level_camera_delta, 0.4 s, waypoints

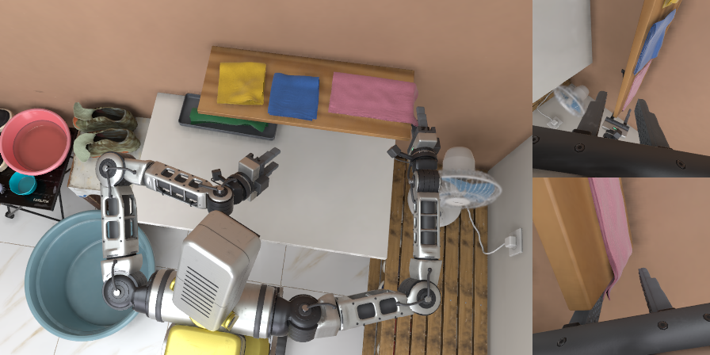R 399 1199 597, 6 20 98, 1 -98 20, 47. L -3 1155 457, 61 42 67, 10 -88 46, 39. Base. Camera 2320, -2 94 33, 100 2 0

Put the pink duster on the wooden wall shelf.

R502496500500500500500 L501500500499501500500 B500500500
